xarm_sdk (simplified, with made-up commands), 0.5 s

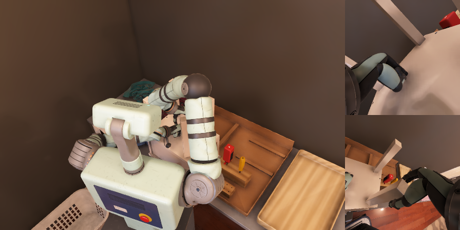R 379 -25 489, -1 0 -100, 56 -83 0, 60, tips 13 3 105, 18 75 105, 3 76 106. L 509 47 243, 37 -21 -91, -78 46 -42, 0, tips 17 -37 68, 14 -43 105, 5 -36 63. Base. Camera -427 -367 1373, 65 32 -69, 36 -93 -9
right.set_servo_cartesian([378.7, -25.1, 489.2, -179.9, 0.3, 34.0])
right.set_gripper_position(638)
right.move_thumb(12.8, 2.7, 104.5)
right.move_index(17.8, 75.5, 105.4)
right.move_middle(3.2, 76.0, 105.5)
left.set_servo_cartesian([509.4, 47.0, 242.9, -155.0, 0.0, -120.2])
left.set_gripper_position(0)
left.move_thumb(17.3, -37.3, 67.9)
left.move_index(14.0, -43.0, 105.3)
left.move_middle(5.2, -36.2, 62.8)
base.move(0.0, 0.0, 0.0)

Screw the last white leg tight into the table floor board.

right.set_servo_cartesian([381.4, -25.4, 492.9, -179.8, -0.1, 34.0])
right.set_gripper_position(639)
right.move_thumb(12.9, 2.8, 104.6)
right.move_index(17.7, 75.7, 105.4)
right.move_middle(3.2, 76.3, 105.5)
left.set_servo_cartesian([509.8, 48.1, 234.1, -155.8, 0.2, -120.1])
left.move_thumb(17.2, -37.4, 67.9)
left.move_index(14.9, -41.2, 104.4)
left.move_middle(4.8, -36.2, 63.4)
